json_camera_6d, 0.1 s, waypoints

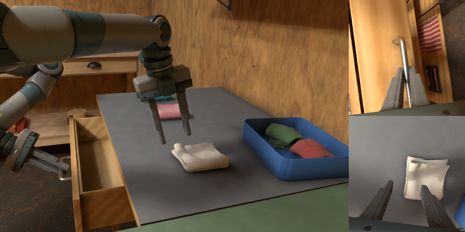R 1 46 763, 20 89 42, 93 -31 22, 58. L -358 175 968, 85 47 23, -51 85 14, 12. Base. Camera 1203, 3 -94 -35
{"right": {"position": [0.001, 0.046, 0.763], "rotation": [-0.321, -0.344, 0.883, 0.927, -0.307, 0.217], "gripper": 0.058}, "left": {"position": [-0.358, 0.175, 0.968], "rotation": [0.125, 0.233, -0.964, -0.510, 0.849, 0.138], "gripper": 0.012}, "base": [0.000, 0.000, 0.000]}

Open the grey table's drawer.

{"right": {"position": [0.001, 0.046, 0.763], "rotation": [-0.319, -0.348, 0.882, 0.928, -0.304, 0.216], "gripper": 0.058}, "left": {"position": [-0.387, 0.178, 0.960], "rotation": [0.126, 0.237, -0.963, -0.522, 0.842, 0.138], "gripper": 0.000}, "base": [0.000, 0.000, 0.000]}
